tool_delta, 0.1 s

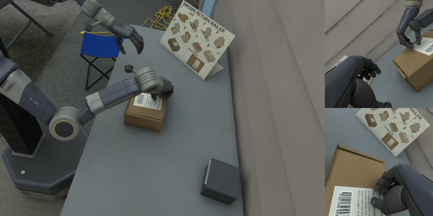R 89 749 664, 1 100 5, 56 -5 83, 12, tips 15 33 125, 21 60 125, 4 61 125, -13 61 122, -28 63 109. L -36 689 862, 40 90 -13, -86 43 29, 65, tips 15 -7 124, 21 -87 125, 4 -87 125, -12 -87 122, -27 -90 109. Base. Camera 1663, 12 77 62, 99 -15 0

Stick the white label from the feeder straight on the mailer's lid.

R500496505500500500501t500500499i500501500m500499500r500500500l500500500 L500500499500500500499t500500500i500500500m500500500l500500500 B500500500
